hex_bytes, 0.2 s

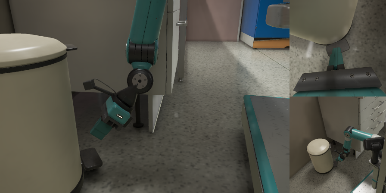R -135 325 579, -64 75 -15, -22 0 98, 0. Camera 439, -1 36 93, 100 2 0

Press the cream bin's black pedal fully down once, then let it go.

80680482280E8227FCFF1
